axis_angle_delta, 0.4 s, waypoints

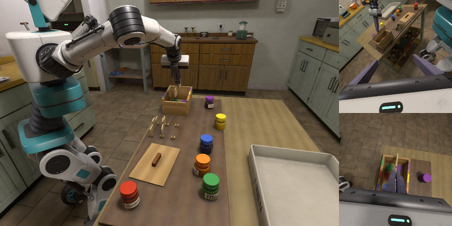R 578 -276 173, 41 33 -85, 62 -78 0, 4. L 421 181 297, 9 -76 -65, -97 7 -22, 128. Base. Camera -61 -994 503, 55 69 -48, 77 -63 -2

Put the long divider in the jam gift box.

right position: 0.0 0.0 -4.2; rotation: -0.09 -0.02 -1.00 0.5; gripper: 0.0
left position: 0.0 0.0 0.0
base: 0.0 0.0 0.0
